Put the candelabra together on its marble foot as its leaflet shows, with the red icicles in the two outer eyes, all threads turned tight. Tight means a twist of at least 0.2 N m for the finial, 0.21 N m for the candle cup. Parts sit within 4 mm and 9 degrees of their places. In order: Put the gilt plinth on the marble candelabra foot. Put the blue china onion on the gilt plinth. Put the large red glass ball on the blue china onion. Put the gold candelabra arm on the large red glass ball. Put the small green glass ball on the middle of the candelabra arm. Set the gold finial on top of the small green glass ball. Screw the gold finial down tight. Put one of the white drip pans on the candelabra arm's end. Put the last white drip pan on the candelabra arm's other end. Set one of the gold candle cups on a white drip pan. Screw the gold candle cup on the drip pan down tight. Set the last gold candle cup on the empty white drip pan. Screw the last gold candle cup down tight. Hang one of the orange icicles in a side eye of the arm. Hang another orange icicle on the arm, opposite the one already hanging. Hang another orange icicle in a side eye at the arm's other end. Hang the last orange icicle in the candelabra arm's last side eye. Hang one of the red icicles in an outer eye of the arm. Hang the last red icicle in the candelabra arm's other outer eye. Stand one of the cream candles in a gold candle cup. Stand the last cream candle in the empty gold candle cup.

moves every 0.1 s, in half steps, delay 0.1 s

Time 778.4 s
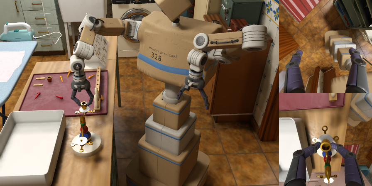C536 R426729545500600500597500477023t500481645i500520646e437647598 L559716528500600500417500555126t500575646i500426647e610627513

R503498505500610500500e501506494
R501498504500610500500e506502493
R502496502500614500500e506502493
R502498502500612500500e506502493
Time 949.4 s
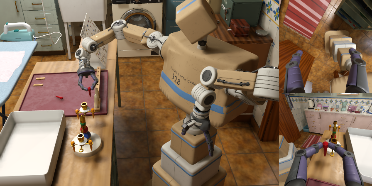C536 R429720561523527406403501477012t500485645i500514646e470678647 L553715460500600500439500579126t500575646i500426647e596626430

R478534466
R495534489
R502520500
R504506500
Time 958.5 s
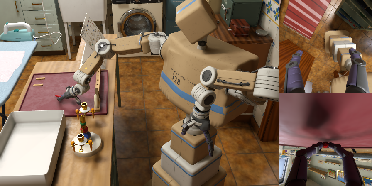C536 R377767616433559545445500416011t500486646i500514646e452684612 L553715460500600500439500579126t500575646i500426647e596626430

R501426462498464498500t500511496i500485494e513448571
R499430444497446494500i500484493e527458587
R496438432497436494500e533470587
R493442424497430494500e535482572
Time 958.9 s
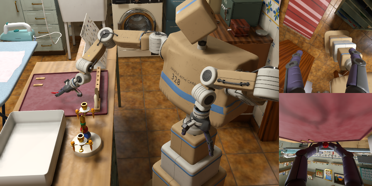C536 R376753604424562519476500403011t500486646i500514646e457675629 L554715461500600500439500579126t500575646i500426647e596626430

R492444420500426496500
R494442420500424496500
R497444422499426494500
R503446423501426492500
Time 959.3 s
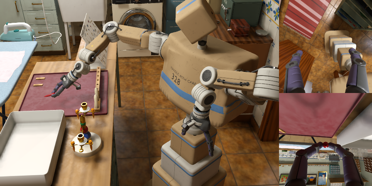C536 R374743587427565480527500404011t500486646i500514646e462672638 L554715460500600500439500579126t500575646i500426647e596626430

R513446420503426490500
R522446419507426487500
R532446418510426487500
R543446418514426486500e468456433
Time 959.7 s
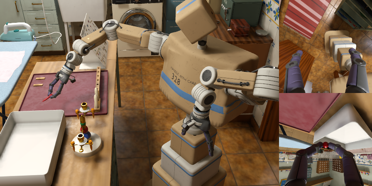C536 R378734572448571453567500426011t500486646i500514646e461669636 L554715460500600500439500579126t500575646i500426647e596626430

R551446419519428488500e466450417
R563444418523428489500e470440403
R573446417525428489500e474444384
R579448420529430492500e482446371
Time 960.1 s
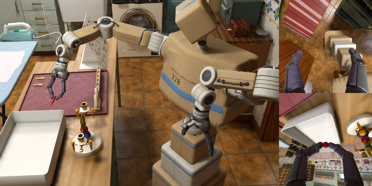C536 R391723554485583446597501474011t500486646i500514646e454657616 L554716460500600500439500579126t500575646i500426647e596626430

R588448415530430494500e493446362
R595452418532432498500e508448362
R599454422532434502500e522450366
R603456421533432508500
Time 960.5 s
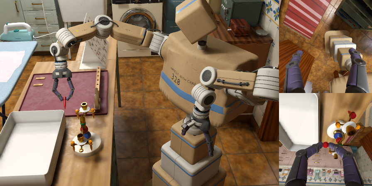C536 R410714537507593464598501522011t500486646i500514646e455645591 L554716460500600500439500579126t500575646i500426647e596626430

R605458421534430512500
R601464421532426516500
R593468422529424521500t500510496i500485494
R582474426525422523500t500509496i500487495
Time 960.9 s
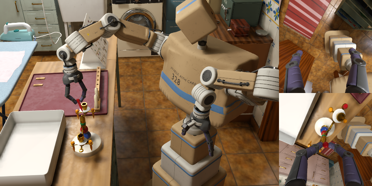C536 R429707521508599490573501568011t500486646i500514646e467635568 L554716460500600500439500579126t500575646i500426647e596626430

R572478429521420524500t500506498i500492497
R560486432515418526500e566488430
R547492438509418527500t500507497i500490496e549496452
R531498444503416526500t500508497i500488496e527498475
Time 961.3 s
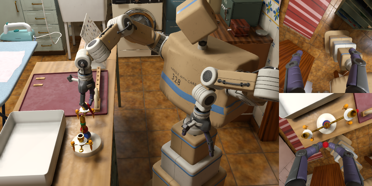C536 R440704509493600502531500595012t500486646i500514646e478631556 L554716460500600500439500579126t500575646i500426647e596626430

R520504447501416524500t500510496i500486495e511500491
R506510453497418523500t500510496i500485494e491504505
R495514456492418521500t500511495i500483493e472510517
R485518458490416519500e461514529
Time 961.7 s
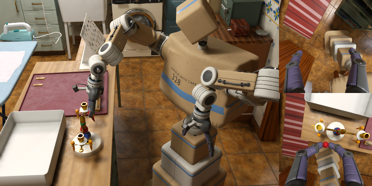C536 R443706497477597493471500596012t500486646i500514646e481630553 L554716460500600500439500579126t500575646i500426647e596626430

R477520460488418516500e455520532
R473524463486416514500e450526534
R469526463483416512500e448536536
R470526465483418508500e449546530
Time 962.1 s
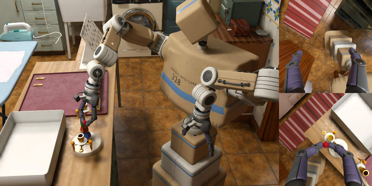C536 R437711486478592468417500556011t500486646i500514646e470635561 L554716460500600500439500579126t500575646i500426647e596626430

R470528467483422506500
R472536471482432504500
R479546478486448502500
R489546489490470501500
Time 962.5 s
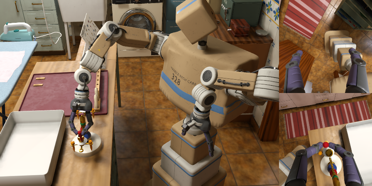C536 R432719479495588452401500512011t500486646i500514646e464645563 L554716460500600500439500579126t500575646i500426647e596626430

R496540498494488501500
R500520504498498500500t500509497i500486494
R502504504t500506498i500490496
Rt500504498i500492497
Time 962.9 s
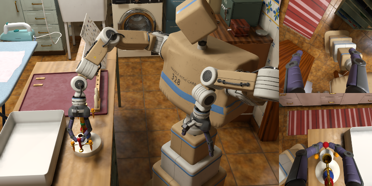C536 R432725478497587450400500506012t500486646i500514647e462649563 L554715460500600500439500579126t500575646i500426647e596626430

Rt500505498
hold
hold
R503498506
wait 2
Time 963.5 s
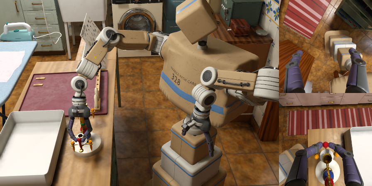C536 R432725479497587450400500506012t500485646i500514647e462649563 L554716460500600500439500579126t500575646i500426647e596626430

R502498504
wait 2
R500506504
R500516504498500500500
R500524504
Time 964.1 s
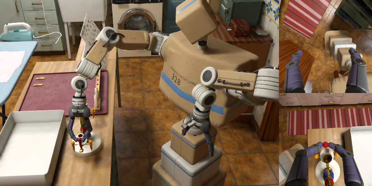C536 R432725479497587450400500506012t500485646i500514647e462650563 L554716460500600500439500579126t500575646i500426647e596626430

R502528502
R502534502
R502538502
R502532504
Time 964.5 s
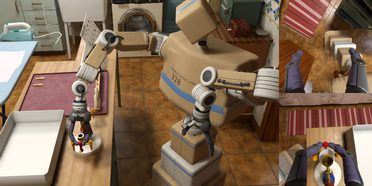C536 R432732479497586450400500506012t500485646i500514647e461653563 L554716460500600500439500579126t500575646i500426647e596626430

R502522504
R502514504
R502512502
hold
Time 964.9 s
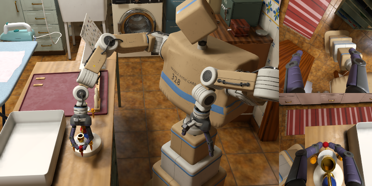C536 R432738479497586450400500506012t500485646i500514647e460657563 L554716460500600500439500579126t500575646i500426647e596626430

R500500502
hold
hold
Rt500504499i500494498
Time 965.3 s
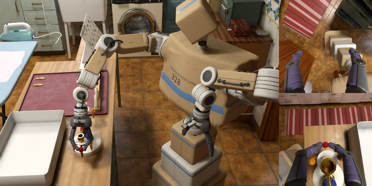C536 R432739479497586450400500506012t500485646i500514647e460658562 L554716460500600500439500579126t500575646i500426647e596626430

Rt500501499i500498499
Rt500499500i500501500
Rt500497500i500503500
Rt500495500i500505500
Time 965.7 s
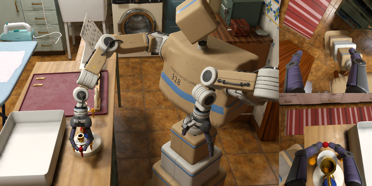C536 R432739479497586450400500506015t500484646i500516647e460658562 L554716460500600500439500579126t500575646i500426647e596626430

Rt500494500i500506500
hold
Rt500498500
R502494504i500501500
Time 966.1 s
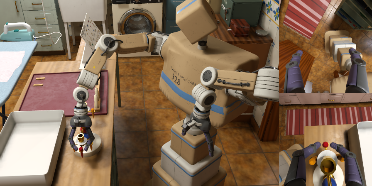C536 R432739479497586450400500506026t500478646i500521647e460658562 L554716460500600500439500579126t500575646i500426647e596626430

R502476504
R502452502t500498500i500502500
R502422502
R504398503500502500500
